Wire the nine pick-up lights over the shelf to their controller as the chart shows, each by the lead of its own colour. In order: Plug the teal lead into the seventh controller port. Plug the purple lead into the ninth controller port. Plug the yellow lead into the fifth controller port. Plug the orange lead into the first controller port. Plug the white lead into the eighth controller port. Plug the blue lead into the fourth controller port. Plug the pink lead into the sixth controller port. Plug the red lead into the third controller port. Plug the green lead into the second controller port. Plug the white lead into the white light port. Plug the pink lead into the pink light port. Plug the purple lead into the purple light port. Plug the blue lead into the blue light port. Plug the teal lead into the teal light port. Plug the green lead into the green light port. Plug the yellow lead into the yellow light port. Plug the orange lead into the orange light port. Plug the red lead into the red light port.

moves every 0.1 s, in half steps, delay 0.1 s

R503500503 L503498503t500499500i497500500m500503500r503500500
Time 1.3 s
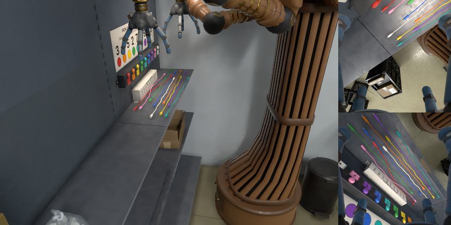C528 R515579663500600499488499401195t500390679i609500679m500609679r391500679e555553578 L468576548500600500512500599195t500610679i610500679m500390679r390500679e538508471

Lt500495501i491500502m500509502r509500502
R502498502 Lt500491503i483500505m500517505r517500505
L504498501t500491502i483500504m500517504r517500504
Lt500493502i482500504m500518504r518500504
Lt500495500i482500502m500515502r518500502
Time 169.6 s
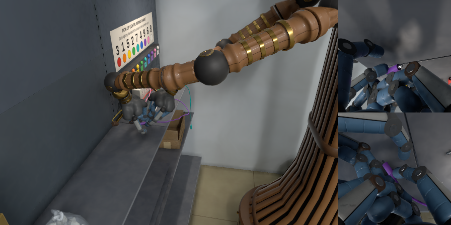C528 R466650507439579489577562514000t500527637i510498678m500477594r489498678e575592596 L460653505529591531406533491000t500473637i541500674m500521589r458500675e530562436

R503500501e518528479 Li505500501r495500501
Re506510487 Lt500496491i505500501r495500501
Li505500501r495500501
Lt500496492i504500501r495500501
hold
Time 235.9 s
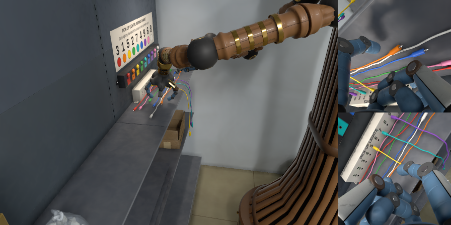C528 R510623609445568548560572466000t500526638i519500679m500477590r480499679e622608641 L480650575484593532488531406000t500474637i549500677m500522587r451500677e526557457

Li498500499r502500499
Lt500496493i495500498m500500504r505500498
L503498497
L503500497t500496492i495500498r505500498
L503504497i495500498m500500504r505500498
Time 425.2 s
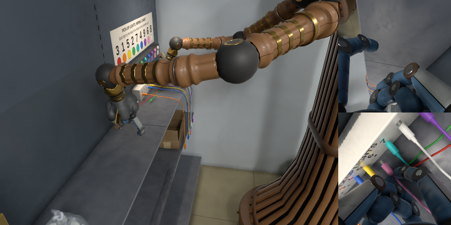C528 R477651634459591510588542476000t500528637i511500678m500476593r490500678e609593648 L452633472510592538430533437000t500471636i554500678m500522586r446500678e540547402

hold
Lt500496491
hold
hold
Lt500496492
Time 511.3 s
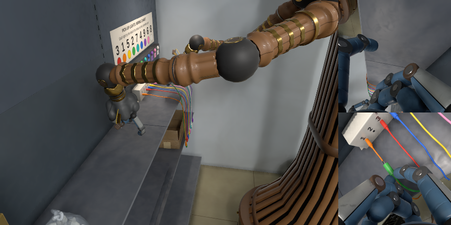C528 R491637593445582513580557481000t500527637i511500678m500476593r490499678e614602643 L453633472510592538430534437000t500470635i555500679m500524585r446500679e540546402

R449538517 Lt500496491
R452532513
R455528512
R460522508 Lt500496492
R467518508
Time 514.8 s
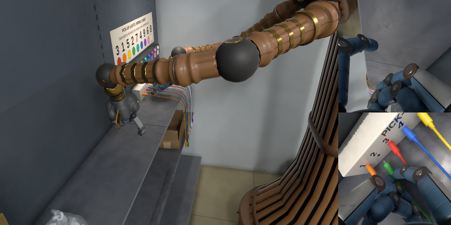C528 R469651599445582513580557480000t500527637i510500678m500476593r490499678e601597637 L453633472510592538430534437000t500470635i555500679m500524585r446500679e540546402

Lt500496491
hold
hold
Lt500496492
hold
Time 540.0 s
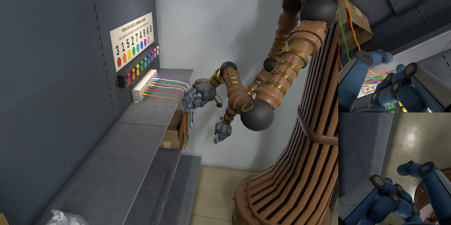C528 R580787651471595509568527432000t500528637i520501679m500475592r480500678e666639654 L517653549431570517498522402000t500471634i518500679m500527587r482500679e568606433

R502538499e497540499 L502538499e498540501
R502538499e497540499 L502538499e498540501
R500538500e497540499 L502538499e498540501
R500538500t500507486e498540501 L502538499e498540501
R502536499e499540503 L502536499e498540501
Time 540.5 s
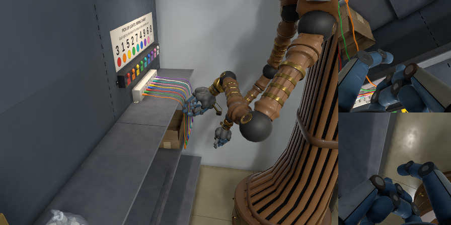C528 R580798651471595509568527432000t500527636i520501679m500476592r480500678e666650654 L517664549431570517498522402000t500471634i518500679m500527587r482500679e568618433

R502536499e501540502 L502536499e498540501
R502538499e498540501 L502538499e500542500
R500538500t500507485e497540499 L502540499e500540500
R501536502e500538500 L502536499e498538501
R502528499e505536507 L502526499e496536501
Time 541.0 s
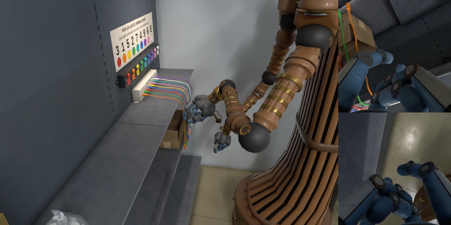C528 R580810651471595509568527432000t500528637i520501679m500475592r480500678e666664655 L517676549431570517498522402000t500471634i518500679m500527587r482500679e568631433

R502514499e505524507 L502514499e496524501
hold
Rt500507486
hold
hold
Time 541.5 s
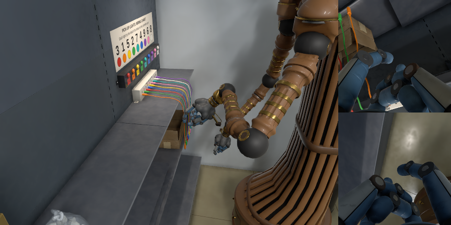C528 R581813651471595509568527432000t500527637i520501679m500476592r480500678e667667656 L517679549431570517498522402000t500471634i518500679m500527587r482500679e568634433

hold
Rt500507485 L509512520506494498500
L518524545509486495500
L525536563512480492500
L527542577516476490500
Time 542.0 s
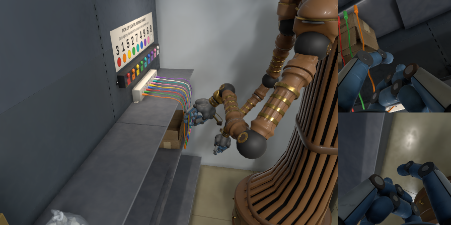C528 R581813651471595509568527432000t500528637i520501679m500475592r480500678e667667656 L519683556432571516505526404000t500471634i518500679m500527587r482500679e569639439

L530548585518474491500
Rt500507486 L533550586520474491500
L533550586523474492500
L529548587523476494500
L527548588524478496500
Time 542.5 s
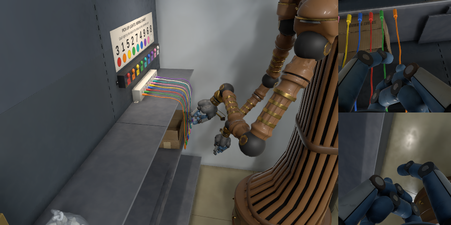C528 R581813651471595509568527432000t500528637i520501679m500475592r480500678e667667656 L527697579436576513532541415000t500471634i518500679m500527587r482500679e579659466

Rt500507485 L526550586527478497500e550538576
L525550587529480498500
L523550587532480499500
L521548588532482501500
L521548588533484503500e534512554
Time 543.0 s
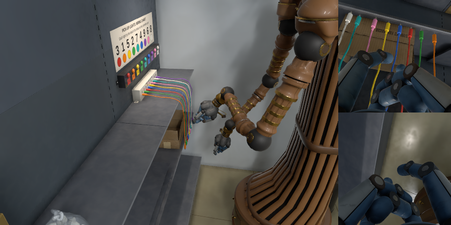C528 R581813651471595509568527432000t500527636i520501679m500475592r480500678e667667656 L534711604436575517551558436000t500471634i518500679m500527587r483500679e595670488

Rt500507486 L519548584536484504500m500499513e507502544
L516546581536486506500e485494541
L512542576532488506500e492494543
L512536570529490504500e500494547
Rt500507485 L511528555525492504500e494492538
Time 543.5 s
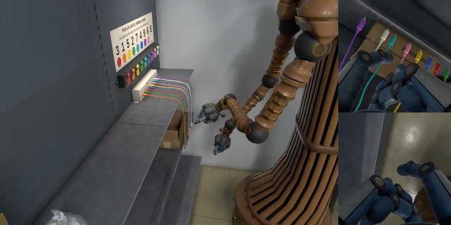C528 R581813651471595509568527432000t500528637i520501679m500475592r480500678e667667656 L539726629430565528557575467000t500471635i518500679m500527587r482500679e598670506

L506518540518494504500
L503508520511498502500
L500500506
hold
Rt500507486
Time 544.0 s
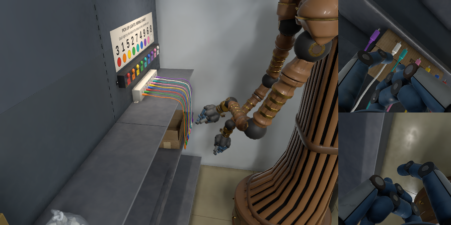C528 R581813651471595509568527432000t500527636i520501679m500476592r480500678e667667655 L540729635428562531556579475000t500471635i518500679m500527587r482500679e597669510

hold
hold
L502496499
Rt500507485 L500496500
hold
hold
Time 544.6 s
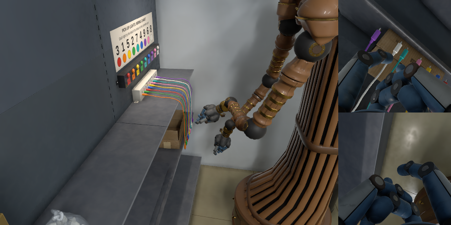C528 R581813651471595509568527432000t500528637i520501679m500475592r480500678e667667655 L540728635428562532556579475000t500471635i518500679m500527587r482500679e597669510

hold
L486508503503500503500
Rt500507486 L471520508504500505500
L464524511503500503500
L464524513503500503500
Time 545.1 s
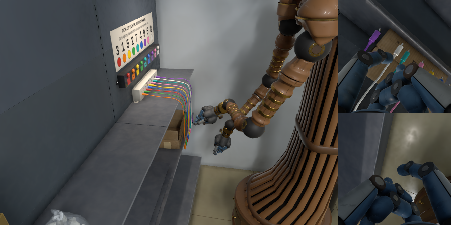C528 R581813651471595509568527432000t500528637i520501679m500476592r480500678e667667655 L535731637427559533555580476000t500471635i518500679m500527587r482500679e595668511

L474518509
Rt500507485 L482512504
L492506501
hold
hold
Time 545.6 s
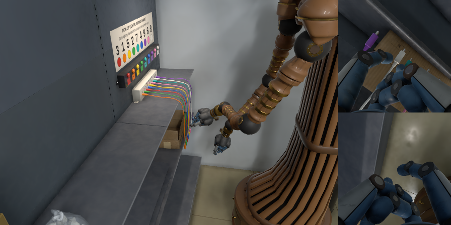C528 R581813651471595509568527432000t500528637i520501679m500475592r480500678e667667655 L530736639426558533554581477000t500471635i518500679m500527587r483500679e591666516

hold
Rt500507486
hold
Li491500497r509500497
hold
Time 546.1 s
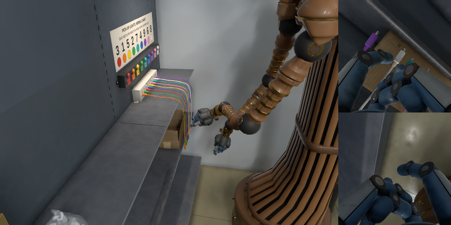C528 R581813651471595509568527432000t500528637i520501679m500475592r480500678e667667655 L530736639426558533554581477000t500471635i517500679m500527587r483500679e591666516

Rt500507485 Li490500497r510500497
Li490500496r510500496
Li490500496r510500496
Li488500494r512500494
Lt500495488i486500492r514500492
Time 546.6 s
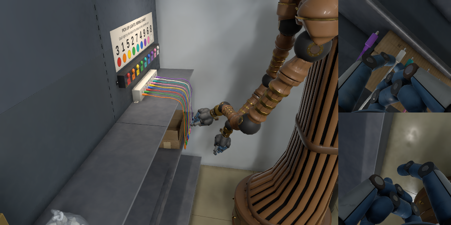C528 R581813651471595509568527432000t500527636i520501679m500475592r480500678e667667655 L530736639426558533554581477000t500471635i511500678m500527587r489500678e591666516

Rt500507486 Lt500495487i485499490r515500490
hold
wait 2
Rt500507485 L520482491500502500500
L534464483498504501500e515514471
L534452483491512505500e508510469
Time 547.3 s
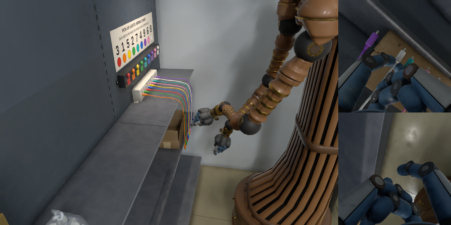C528 R581813651471595509568527432000t500528637i520501679m500475592r480500678e667667655 L531734638426559534554581477000t500471635i510500678m500527587r490500678e593666514

L524448489482520509500
L513450493478524510500
Rt500507486 L506452498477526512500
L504452499477526512500
L504452499478526510500e461486486
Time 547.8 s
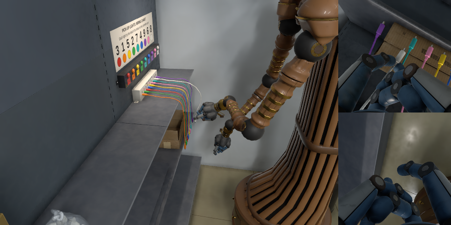C528 R581813651471595509568527432000t500527637i520501679m500476592r480500678e667667655 L537721636428559538541579455000t500471635i510500678m500527587r490500678e592668506

L503452497478526510500e453482487
Rt500507485 L501454497476526511500
L502454499476526511500
L504452499476526511500
L503452497476526511500
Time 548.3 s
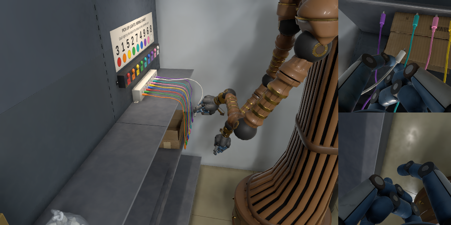C528 R581813651471595509568527432000t500528637i520501679m500475592r480500678e667667656 L538708636433560543518570431000t500471635i510500678m500527587r490500678e581663502

L502452499478526510500e444464497
Rt500507486 L502452499478526510500e441458500
L504452499476528511500
L504452499476528511500
L502450499478526510500
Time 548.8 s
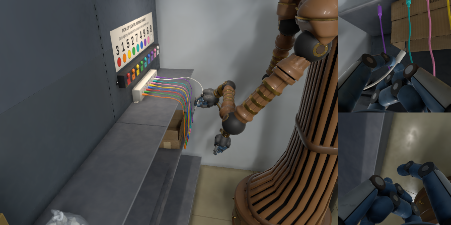C528 R581813651471595509568527432000t500528637i520501679m500475592r480500678e667667655 L539696636437563546491553416000t500471635i510500678m500527587r490500678e566654501

Rt500507485 L502450499478526510500
L504452499476526511500
L504452499476526511500e445444513
L502450499478526510500e446440515
L501448502478526510500
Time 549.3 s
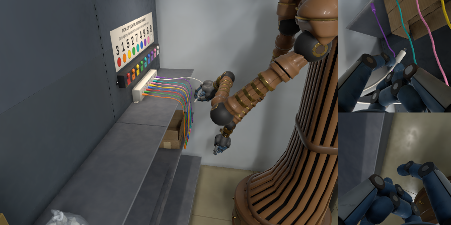C528 R581813651471595509568527432000t500528636i520501679m500475592r480500678e667667656 L540683636442567547464531412000t500471635i510500678m500527587r490500678e552640503

Rt500507486 L499446503476526511500
L498442505476526511500
L496440508479526512500
L495438510479526514500
Rt500507485 L493436509478526514500e463422526
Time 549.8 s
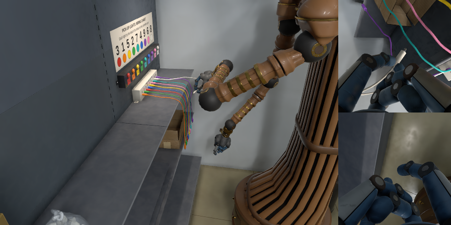C528 R581813651471595509568527432000t500528637i520501679m500475592r480500678e667667656 L539668638446570547440507420000t500471635i510500678m500527587r490500678e540623508

L489432512478526514500e463414528
L486428515479526514500
L487426517480526516500
L486424520481526517500
Rt500507486 L484422521480526516500
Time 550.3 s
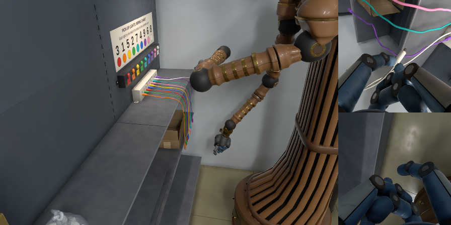C528 R581813651471595509568527432000t500527636i520501679m500476592r480500678e667667656 L536647643447571546421479442000t500471635i510500678m500527587r490500678e530597516

L486424520480526516500e485418522
L485422518483526517500e488416519
L483422519483524517500
Rt500507485 L482424521480526516500
L478426529480526516500
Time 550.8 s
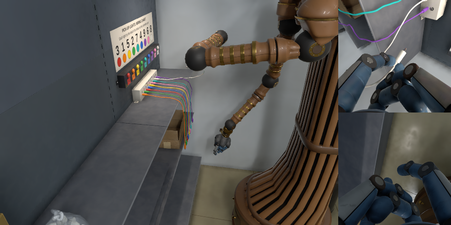C528 R581813651471595509568527432000t500528637i520501679m500475592r480500678e667667656 L531628648446571546416459465000t500471635i510500678m500527587r490500678e527578521

L467432544482524515500
L457444558483524512500
L449464571487520507500e515462543
Rt500507486 L443484578494512502500
L440500581497506499500
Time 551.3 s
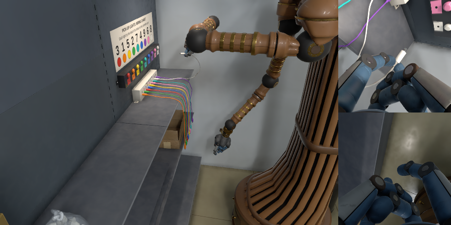C528 R581813651471595509568527432000t500527636i520501679m500476592r480500678e668667656 L521613663448573545417445493000t500471635i510500678m500527587r490500678e530562531

L439510579499504498500
L438516577501504497500
Rt500507485 L436516570501504497500e535518568
L431514552e533512558
L429510534e529512547
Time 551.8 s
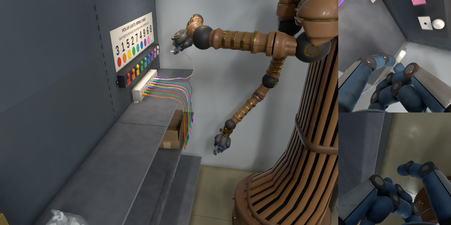C528 R581813652471595509568527432000t500528637i520501679m500475592r480500678e668667656 L504615686453576545415448499000t500471635i510499678m500527587r490500678e539564550

L440510515
L455506505
Rt500507486 L478504499
L494500496
hold
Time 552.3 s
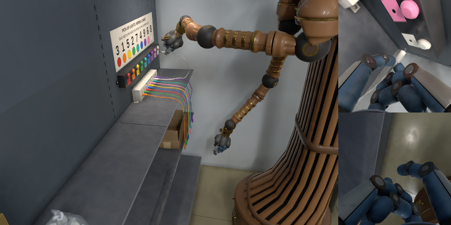C528 R581813651471595509568527432000t500528637i520501679m500476592r480500678e668667656 L490617693453576546415448500000t500471635i510499678m500527587r490500678e544566557

hold
Rt500507485
hold
hold
L502498495
hold
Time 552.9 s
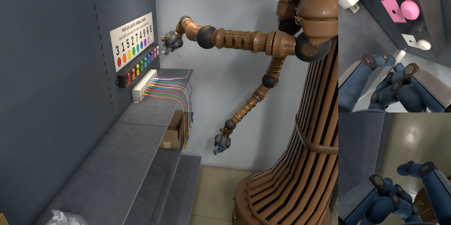C528 R581813651471595509568527432000t500528636i520501679m500475592r480500678e668667656 L489617692453575546415447499000t500471635i510499678m500527587r490500678e544566557

Rt500507486
L503498497
hold
L501498497
Rt500507485 L496498499
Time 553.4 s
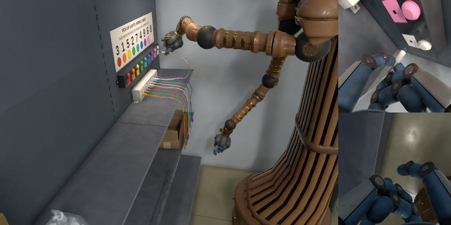C528 R581813651471595509568527432000t500528637i520501679m500475592r480500678e668667656 L489618692453575546415447499000t500471635i510499678m500527587r490500678e543566557

L492498501503498501500
L489498500
L491498499501498502500
L496496499501498502500
Rt500507486 L497496499
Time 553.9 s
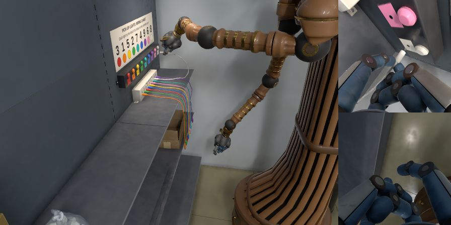C528 R581813651471595509568527432000t500527636i520501679m500476592r480500678e668667656 L487618693451574546416446497000t500471635i510499678m500527587r490500678e545566558

L497496497
L497498497
L497500499
Rt500507485 L498498501
L496496499
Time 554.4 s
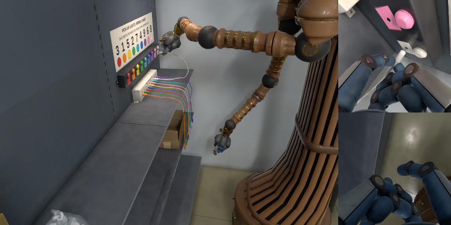C528 R581813651471595509568527432000t500528637i520501679m500475592r480500678e668667656 L485618694451574546416446497000t500471635i510499678m500527587r490500678e545567559

L494494496501500502500
L494496496
L492496496
Rt500507486
hold
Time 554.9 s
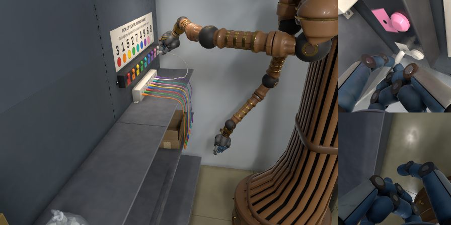C528 R581813651471595509568527432000t500528636i520501679m500476592r480500678e668667656 L484617694451574546416446497000t500471635i510497678m500527587r490498678e546567560

hold
L494496494
Rt500507485 L487494494
L483494495
L484496497
L482498496t500495489r512507494
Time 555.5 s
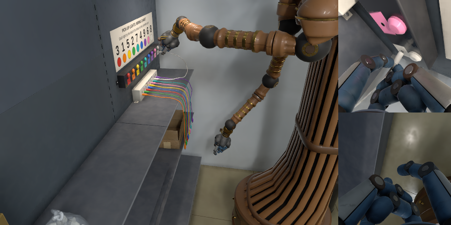C528 R581813651471595509568527432000t500528637i520501679m500475592r480500678e668667656 L483617694451574546416446497000t500471635i510495677m500527587r490496678e547566561

L481500494
Rt500507486 L483500493t500495488i488506493r512509494
L488500496t500495486
L498500494
L506502492t500495487i488506493
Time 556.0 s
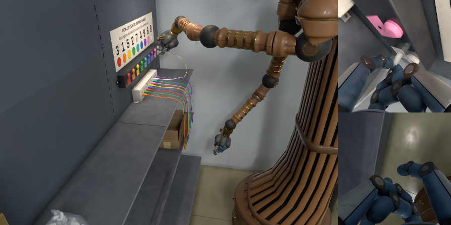C528 R581813651471595509568527432000t500528637i520501679m500475592r480500678e667667656 L481617695451574546416446497000t500471635i510493677m500527587r489495678e547567562

Rt500507485 L508502493
L510502492
L508500493
hold
Li488500493r512503493
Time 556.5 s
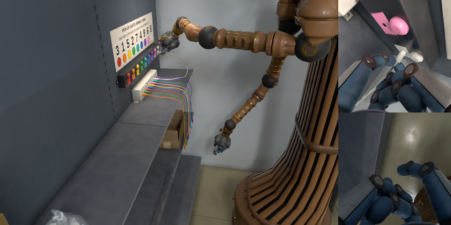C528 R580813651471595509568527432000t500528636i520501679m500475592r480500678e667667656 L483617694451574546416446497000t500471635i510500677m500527587r489501678e546567560

Rt500507486 Li488501493r512504493
hold
Lt500495489i488501492r512504493
Li488501492
Rt500507485 L502496495i488502493r512504494
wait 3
Lt500495487i507500501m500499513r493500501
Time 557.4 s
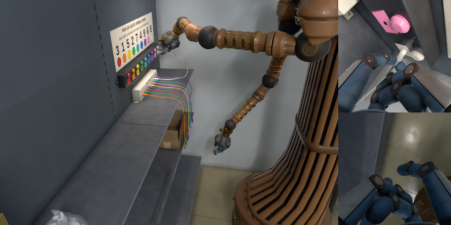C528 R581813652471595509568527432000t500528636i520501679m500475592r480500678e668667656 L483618694451574546416446497000t500471635i511503678m500527588r490504679e546567560

Rt500507486 Lt500495489
Li507500501r493500501
Li507500500r495500500
Lt500495488i502499500r499499500
Rt500507485 Lt500495486i500498500r500498499
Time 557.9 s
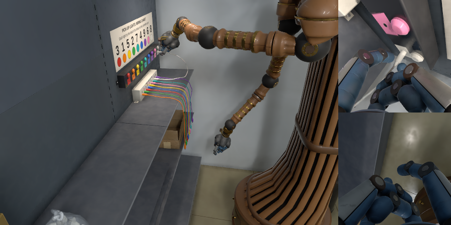C528 R581813651471595509568527432000t500528637i520501679m500475592r480500678e668667656 L483617693450574546416446497000t500471635i518503678m500527588r482504679e546567560

Lt500495487i498497501r501497500
hold
hold
L523482492e496488495
Rt500507486 L546468486e486478486
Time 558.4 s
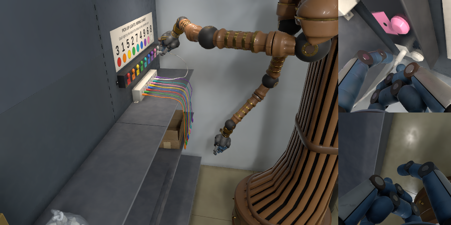C528 R581813651471595509568527432000t500528636i520501679m500475592r480500678e668667656 L483617694450574546416446497000t500471635i518500679m500527587r483501679e546567560

L567464480e482480474
L585474476e482484474
L596486470504496499500
Rt500507485 L595496464505490496500
L578514455511482494500
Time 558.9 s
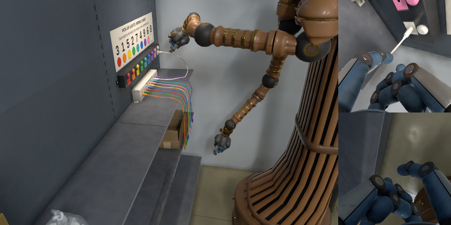C528 R581813651471595509568527432000t500528637i520501679m500475592r480500678e668667656 L502611688450573547416445494000t500471635i518500679m500527588r483500679e539562550

L559526451519476493500
L543534449521472493500e483536466
Re495500498 L536534447521470493500e488536472
Rt500507486 L535534449521470493500e491542474
Re497504503 L535536449521472495500e493546479
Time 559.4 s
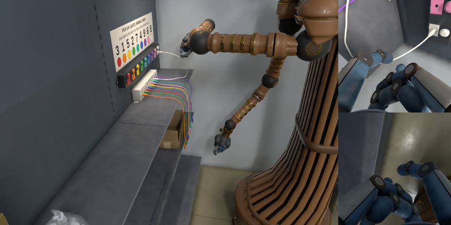C528 R581813651471595509568527432000t500528636i520501679m500475592r480500678e667666655 L517618675443568546418454467000t500471635i518500679m500527588r483500679e534569541

L535534449521470495500
L535536449521470493500
Rt500507485 L536534451521470495500
L533534450520470495500
L533534450520470495500
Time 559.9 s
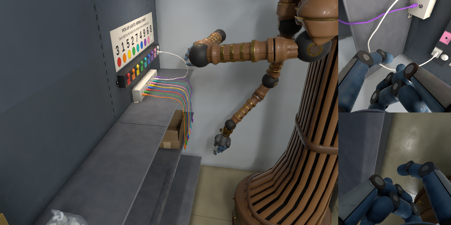C528 R581813652471595509568527432000t500528637i520501679m500475592r480500678e667667656 L526628661435562543429469437000t500471635i518500679m500527587r483500679e532583534

L533534450521470495500
L533536450521470495500
Rt500507486 L533536450521470495500
L532538453521470495500e518556496
L528540454521470495500e516552492
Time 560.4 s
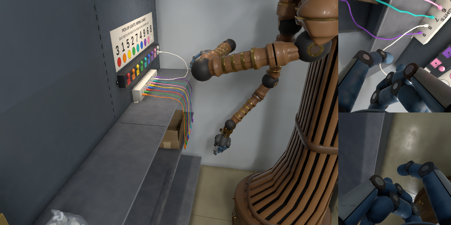C528 R581813651471595509568527432000t500528637i520501679m500476592r480500678e667667656 L534637648428559537448488416000t500471635i518500679m500527588r483500679e535599531

L523544458523472492500
Rt500507485 L520550461524472491500
L517554464524472491500
L514554467524474491500
L509558471524476491500
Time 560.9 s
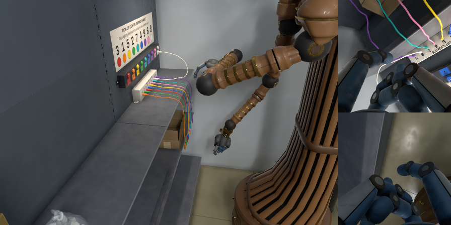C528 R581813651471595509568527432000t500528637i520501679m500475592r480500678e667667656 L540651636424557530472513405000t500471635i518500679m500527587r483500679e541616526

L506562475526478489500e528558471
Rt500507486 L503566478526478489500e528556467
L499568479526478491500e532556465
L498570482528480490500e533556463
L498570482528480488500
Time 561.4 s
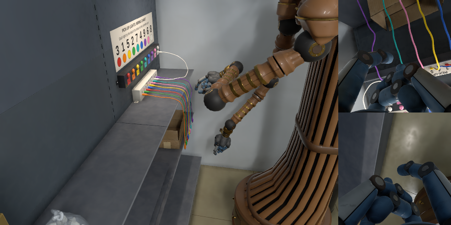C528 R581813651471595509568527432000t500528637i520501679m500475592r480500678e667667655 L540671630424559527499540409000t500471635i518500679m500527588r483500679e551636515

Rt500507485 L498570482528480488500
L496568482528480488500
L497570480528480488500e540546463
L498570482528482488500e540542463
L498570482528482490500e542542464
